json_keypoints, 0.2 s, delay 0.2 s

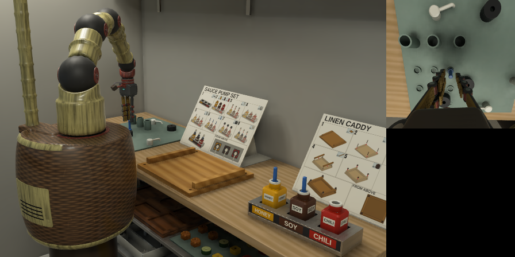R 682 401 83, -1 -1 -100, -21 -98 1, 28. Base. Camera -937 -1148 664, 78 56 -28, 58 -82 0
{"arm": {"points": [682.3, 401.8, 203.5, 686.8, 424.3, 83.3, 676.5, 377.4, 83.7]}, "base": [0.0, 0.0, 0.000]}

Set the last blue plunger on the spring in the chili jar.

{"arm": {"points": [681.5, 401.1, 185.6, 686.2, 423.7, 65.4, 675.9, 376.8, 65.8]}, "base": [0.0, 0.1, 0.000]}
